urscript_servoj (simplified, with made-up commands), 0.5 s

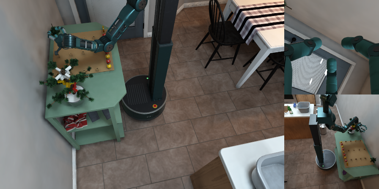R joints -27 45 85 -54 -112 53, 639 24 1200, 54 -84 -2, 5 1 100, 38, tips 0 -28 153, 24 14 153, -23 14 152. Torso joints 720. Base. Camera 288 1121 2048, -12 -52 -85, -98 20 2
servoj([-0.4626, 0.7810, 1.4791, -0.9449, -1.9609, 0.9201])
rq_move(189)
set_thumb([0.000, -0.028, 0.153])
set_index([0.024, 0.014, 0.153])
set_middle([-0.023, 0.014, 0.152])
set_torso([0.720])
set_base([0.000, 0.000, 0.0000])

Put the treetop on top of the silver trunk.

servoj([-0.2322, 0.7524, 1.3869, -0.7839, -1.8818, 0.8575])
set_thumb([0.000, -0.027, 0.152])
